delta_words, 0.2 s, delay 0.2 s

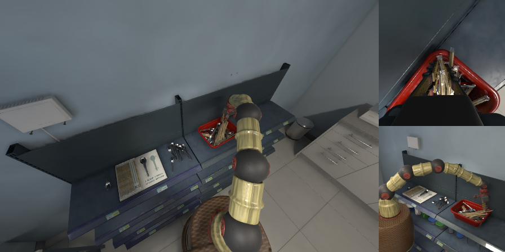R 323 847 826, -2 98 21, 95 9 -30, 20. Base. Camera 957, 0 75 66, 100 0 0

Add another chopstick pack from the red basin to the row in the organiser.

R left 9 down 9 near 25 tipaway 0 close 1 B500500500
